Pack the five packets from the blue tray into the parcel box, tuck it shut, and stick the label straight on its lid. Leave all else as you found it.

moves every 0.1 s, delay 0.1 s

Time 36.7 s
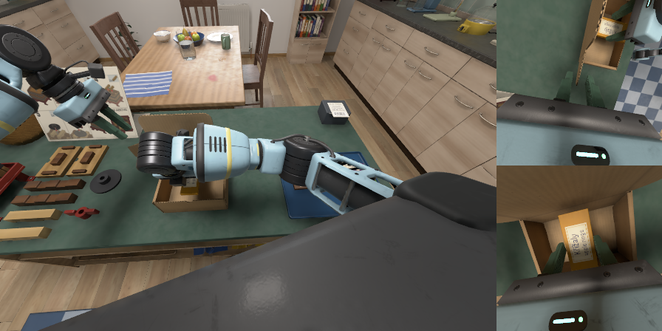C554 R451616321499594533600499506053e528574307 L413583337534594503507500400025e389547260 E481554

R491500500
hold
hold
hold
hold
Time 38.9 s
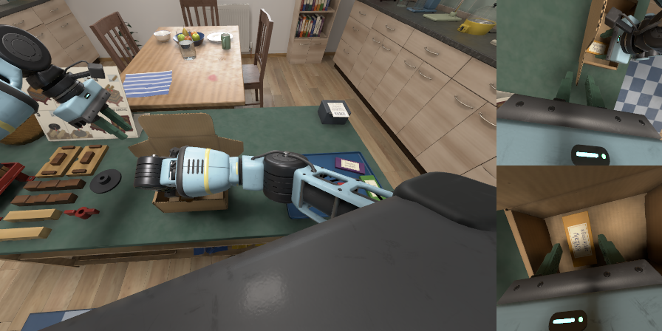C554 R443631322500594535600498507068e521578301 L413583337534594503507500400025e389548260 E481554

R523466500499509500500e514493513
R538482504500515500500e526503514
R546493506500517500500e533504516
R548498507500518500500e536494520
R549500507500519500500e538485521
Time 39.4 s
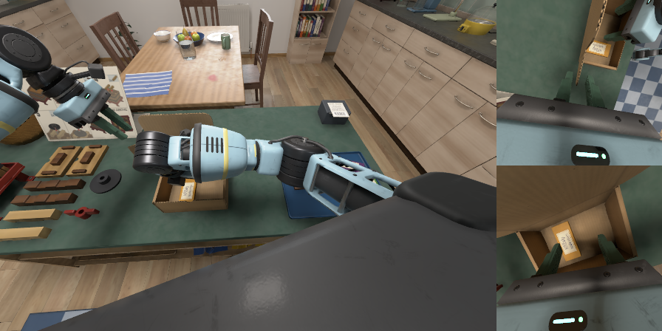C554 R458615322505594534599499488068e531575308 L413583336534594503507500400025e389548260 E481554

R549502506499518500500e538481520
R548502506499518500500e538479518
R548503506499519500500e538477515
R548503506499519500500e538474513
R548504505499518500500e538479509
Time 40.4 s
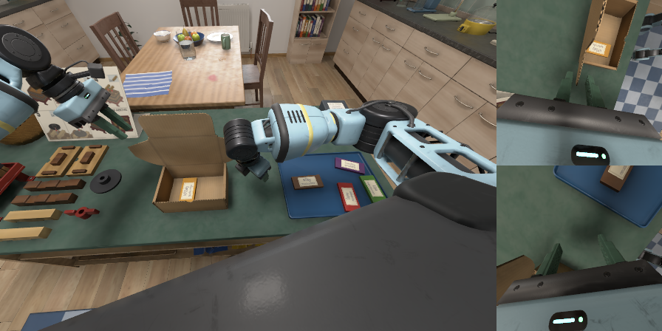C554 R511619328524594522569499427068e575561320 L413583337534594503507500400025e389548260 E481554

R547508503500518500500
R547508504500518501500
R546508503500518501500
R546507503500518500500e536495485
R546508503499518500500e535493484
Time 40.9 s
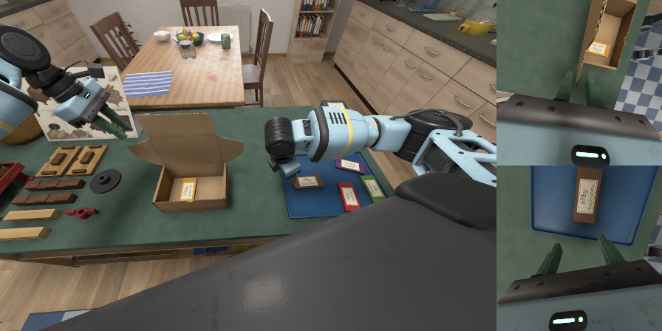C554 R537623330529595513539500408068e597562313 L413583337534594503507500400025e389547260 E481554

R546508504500517500500e534494481 Le499497499
R542507503500516500500
R526504502500510500500
hold
R500500500
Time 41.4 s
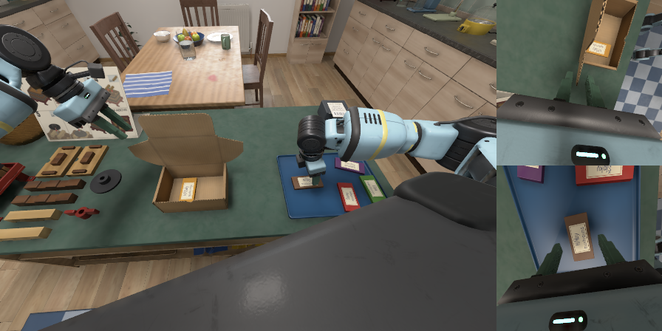C554 R559627331531595504511500401068e613559305 L413583337534594503507500400025e388547260 E481554

R499500500500500500500
R500503500
R500515501
R499527501
R499529501
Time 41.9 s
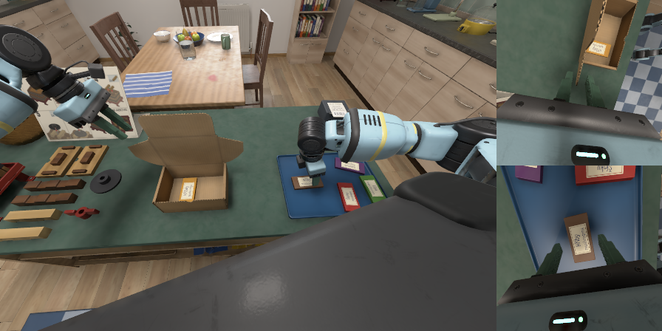C554 R559630332531595504511500401068e613561304 L413583337534594503507500400025e388547260 E481554

R500525500
R500518500
R500511500
R499505500
R500502500
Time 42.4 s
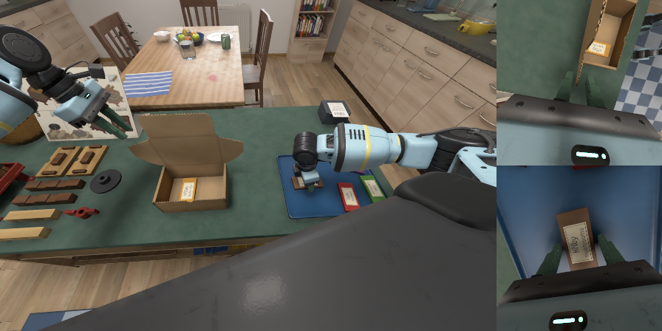C554 R559642332531595503511500401068e610566304 L413583337534594503507500400025e389547260 E481554

hold
R500500500500500500477
hold
hold
hold
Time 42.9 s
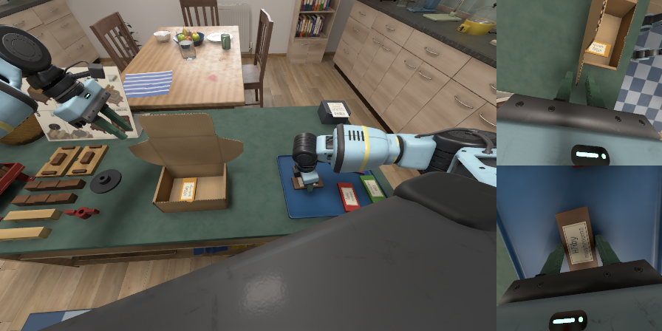C554 R559642332531595504511500401054e610566304 L413583337534594503507500400025e389547260 E481554

hold
hold
R498485499500498500490e501491503
R494471498500496500500
R484472496500491500500
R475480494500485500500
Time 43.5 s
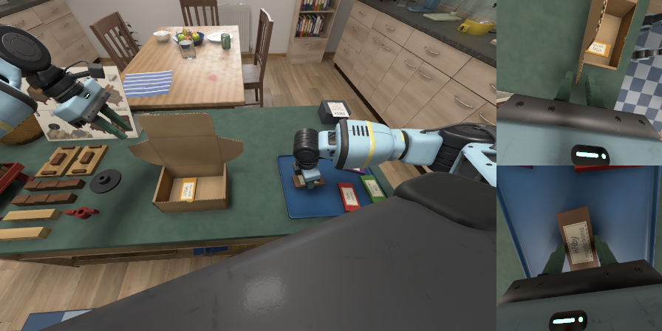C554 R557636331531595505514500401053e611563305 L413583336534594503507500400025e389547260 E481554

R471487494500483499500
R470489494500482499500
R471489493500482500500
R471489493500483500500e481497511
R471490493500483500500e479496511
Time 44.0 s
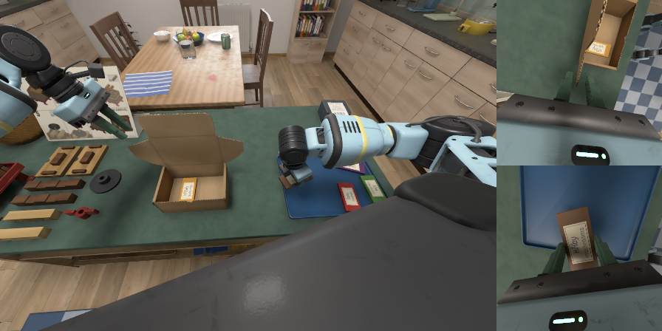C554 R542627328528595514544500410053e602563310 L413583336534594503507500400025e389547260 E481554

R470490493499482500500e479497510
R470489493500483500500e479498510
R471490493500483500500e478498509
R471490494500482500500e478497508
R470490495500483500500e477496508
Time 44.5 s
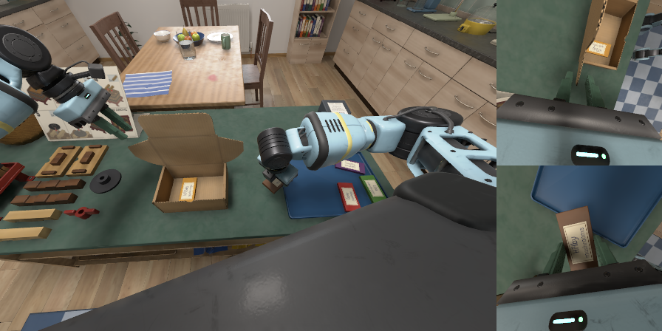C554 R526622324522595523571500430053e590561316 L413583336534594503507500400025e389547260 E481554

R469492495500483500500
R469492497500482500500
R469493499500482501500
R469495501500483501500
R467498503500483500500
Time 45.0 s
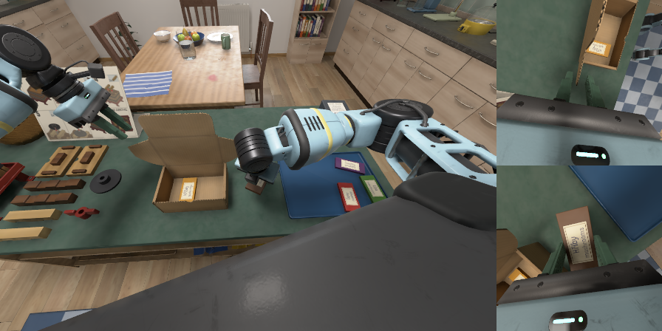C554 R509617322513595528591500458053e577560320 L413583337534594503507500400025e389547260 E481554

R463499505500483500500e472495504
R457500504500483500500e467495503
R452500501501484500500e461497500
R449500498501487501500e459498498
R448499497500489501500
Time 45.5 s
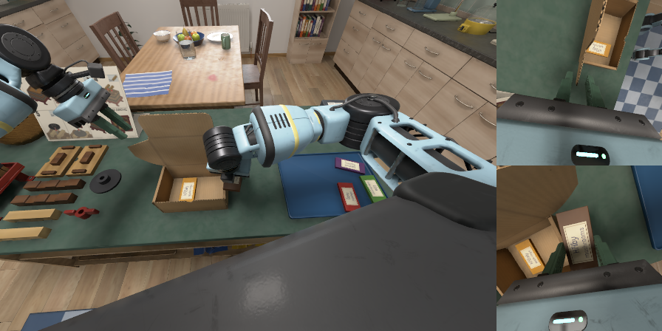C554 R486617324504595531599499489053e560558321 L413583337534594503507500400025e389547260 E481554

R449500496500489500500
R452499496500490501500
R471500497500494501500
R490500499
hold
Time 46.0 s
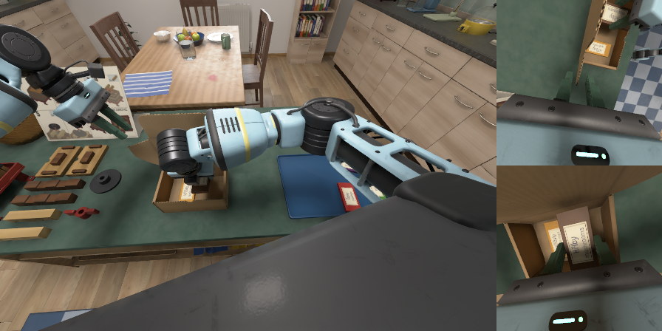C554 R462616322498595531600500507053e539558317 L413583337534594503507500400025e389547260 E481554

hold
hold
hold
R500520501500501499500
R500541502499501499500e497517494
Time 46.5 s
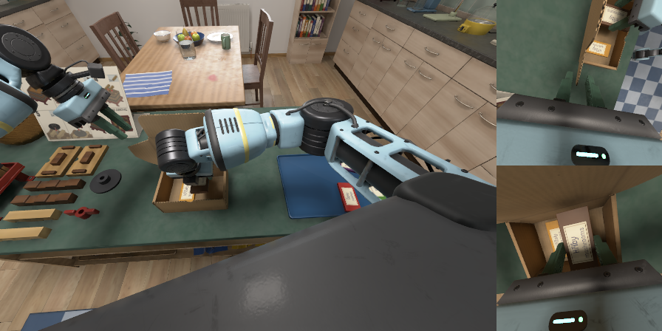C554 R461617322497595531600500507053e539558317 L413583337534594503507500400025e389547260 E481554

R500547502
R500542502499500500500
R501535501
R500525500
R500513500500500500500
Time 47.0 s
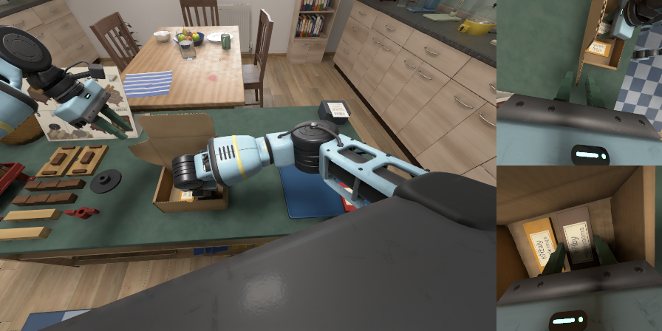C554 R462640323499596530600499507053e537569313 L413583337534594503507500400025e389547260 E481554

R500504500500500500515
hold
hold
hold
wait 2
R500480499e501487506
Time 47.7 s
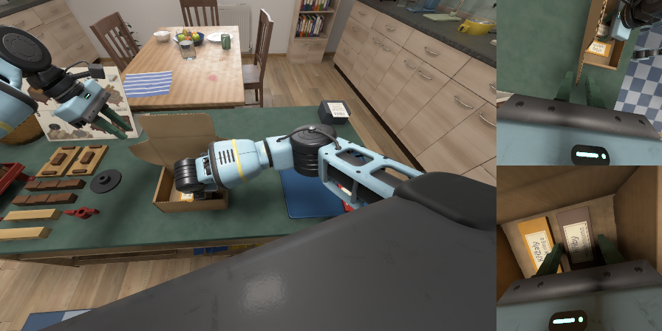C554 R462642323499596530600499507068e537571313 L413583337534594503507500400025e389547260 E481554

R500460498e502478510
R501451497e503474510
R504453495
R517462495
R533474496500501500500
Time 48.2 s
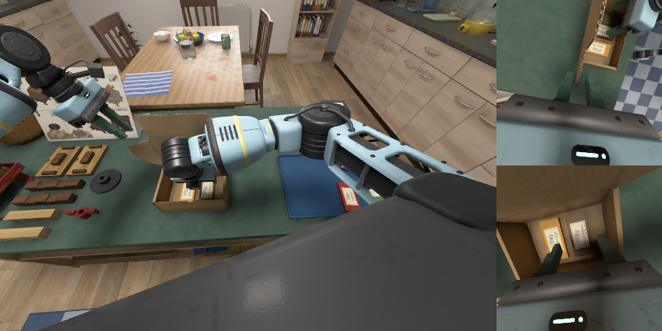C554 R463620321498595530600499507068e539560317 L413583337534594503507500400025e389547260 E481554

R545487497500502500500
R550497497e546496508
R551502498
R551503498500502499500
R551504498
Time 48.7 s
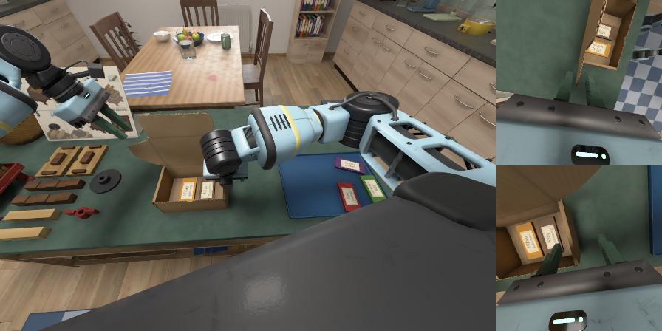C554 R489616319499595530600500505068e561557321 L413583336534594503507500400025e389547260 E481554

R551505498e550498495
R551506498500501500500e551497491
R550505499500502500500e551496488
R550506499e551496484
R551506499500501500500e552496479
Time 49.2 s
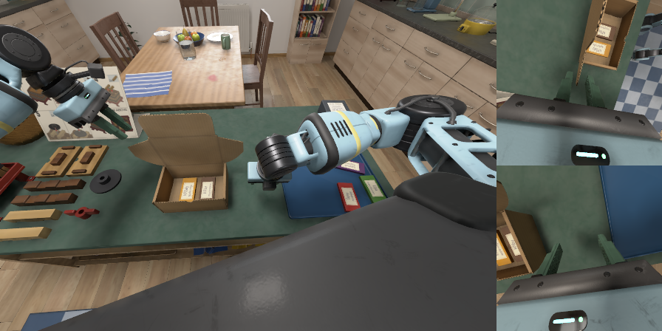C554 R517618318500595530600500502068e589556318 L413583337534594503507500400025e388547260 E481554

R551505498500502500500e550493475
R551505499
R550506499500501499500
R550506499500501499500
R550505499500501500500
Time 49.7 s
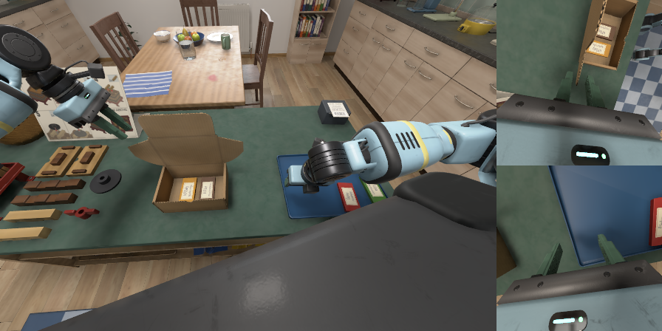C554 R545621318500595530600500500068e617553303 L413583337534594503507500400025e388547260 E481554

R551505499500502500500
R551506499
R550505498500501500500
R550505498500501500500
R551505499501501500500
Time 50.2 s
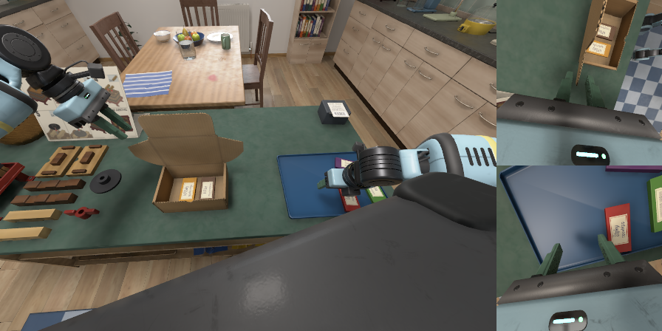C554 R573624317501595530600500497068e638546277 L413583337534594503507500400025e388547260 E481554

R551506499501502500500
R547505499e510489461
R529503500
R509500500
hold
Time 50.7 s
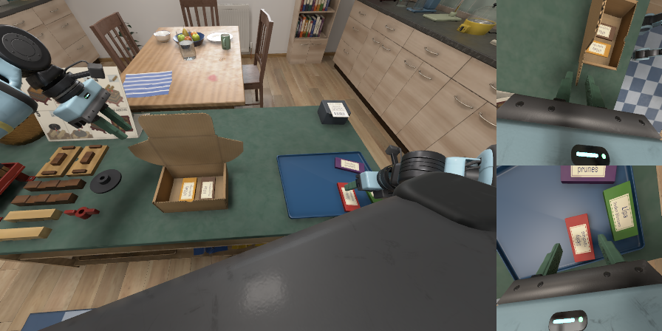C554 R594627316501595531600501495068e646538256 L413583337534594503507500400025e388547260 E481554

hold
R499516500
R499531499
R500532499
R500526499
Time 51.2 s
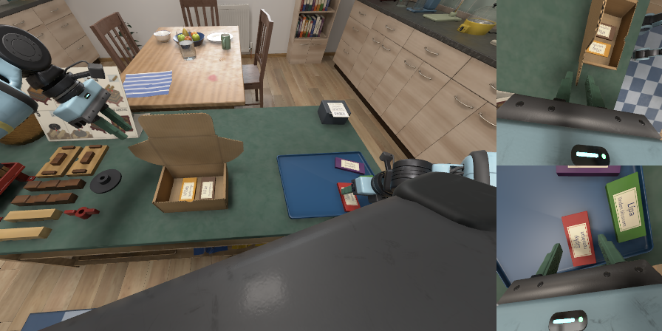C554 R594635316501595531600500495068e645540259 L413583337534594503507500400025e388547260 E481554

R500519499
R500512500
R500506500
hold
hold
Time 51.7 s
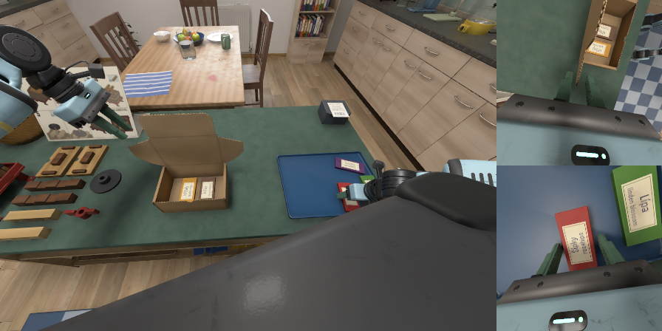C554 R594643316501595531600500495068e644542265 L413583337534594503507500400025e389547260 E481554

R500500500500500500477
hold
hold
hold
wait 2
R496485501
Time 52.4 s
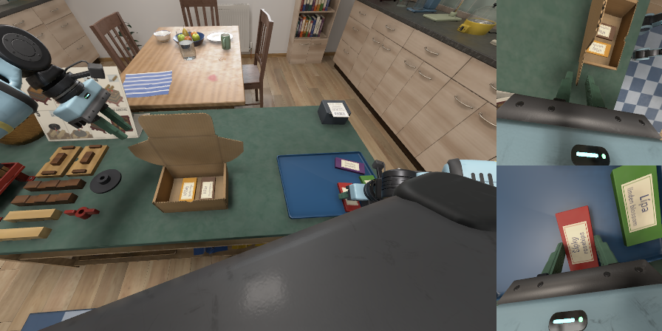C554 R594643316501595531600500495054e644542265 L413583337534594503507500400025e389547260 E481554

R490472501
R475474501
R459483503499499500500
R450488505
R448490505500498500500
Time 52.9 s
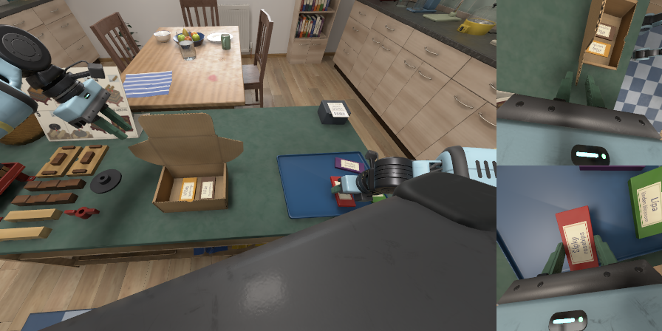C554 R581632317501595530600500496054e642543268 L413583337534594503507500400025e388547260 E481554

R448491504
R449491503500498500500e469512547
R448491504
R449491505500498500500
R449492504
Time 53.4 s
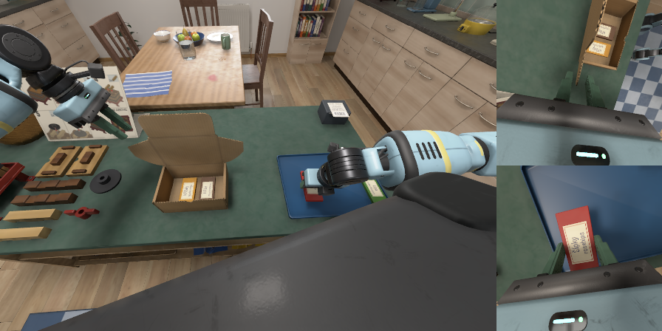C554 R552627319501595530600500499054e627551293 L413583337534594503507500400025e389547260 E481554

R448491504500498501500
R449490504e452504533
R449490504500499500500
R449491504500498500500
R448491504
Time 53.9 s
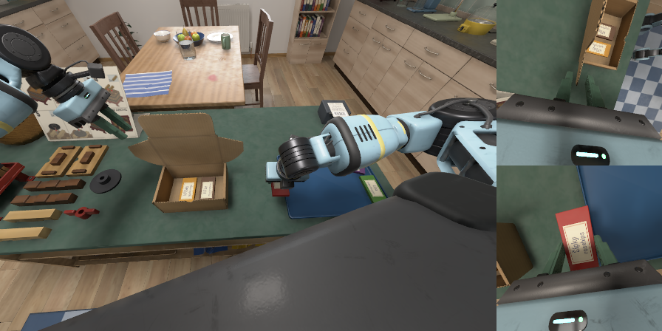C554 R524622322500595530600500502054e602555312 L413583337534594503507500400025e389547260 E481554

R448491504500498501500e449500517
R449491503e450499513
R449492503500498500500e449500509
R448494501e449500506
R448496499e449500502
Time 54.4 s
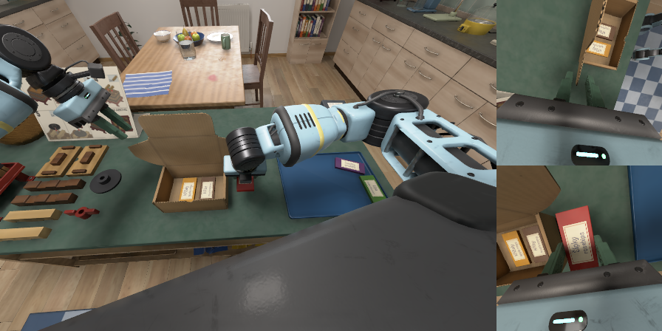C554 R495617324499595530600500505054e574556321 L413583337534594503507500400025e389547260 E481554

R448498497e449503498
R448499497500499501500e450502495
R449501496e451501492
R448500496
R448500496501499500500
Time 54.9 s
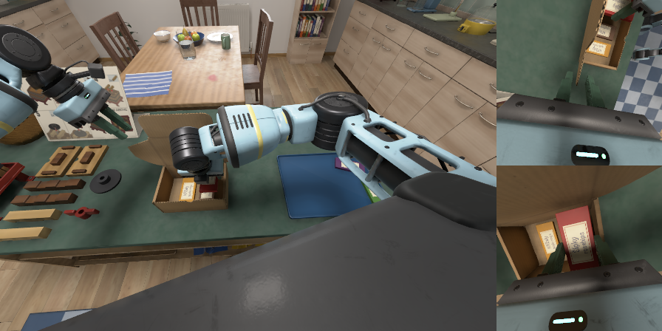C554 R466616322498595530600500506054e545556320 L413583337534594503507500400025e389547260 E481554

R448500497
R452500497500499501500
R471500498
R491500500
hold
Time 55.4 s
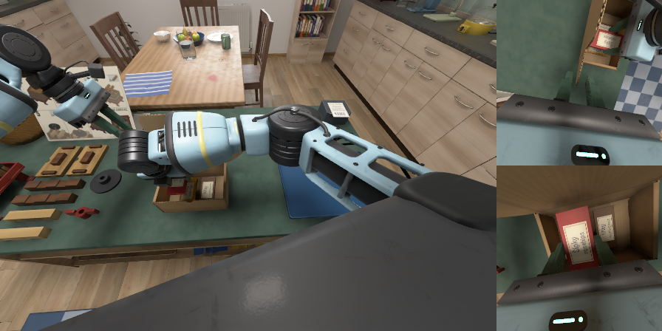C554 R444616320498595530600500507054e522557310 L413583337534594503507500400025e389547260 E481554

hold
hold
hold
R500519502e498505498
R500538503
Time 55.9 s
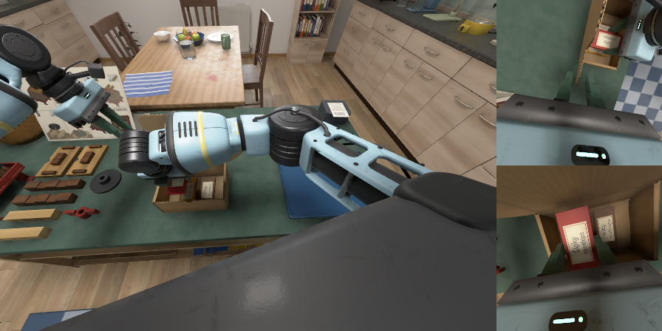C554 R444617321497595530600500507054e522557310 L413583337534594503507500400025e389547260 E481554

R499543503500501500500
R499538502
R500531501
R500522501
R500511500
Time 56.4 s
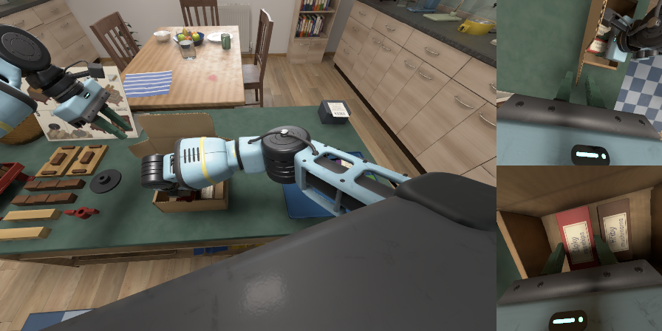C554 R444638322498595530600500506054e520567306 L413583336534594503507500400025e389547260 E481554

R500503500500500500514
hold
hold
hold
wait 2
R500481499e502487506
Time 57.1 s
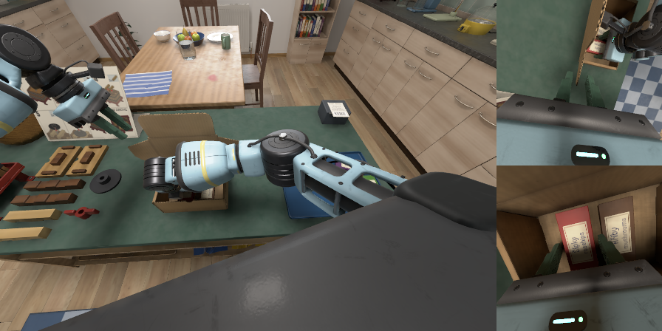C554 R444639322498595530600500506068e520568305 L413583336534594503507500400025e389547260 E481554

R500461498
R503451497500499500500
R508454496500498500500
R523466500500495500500e526481519
R539481505500492500500e542487523
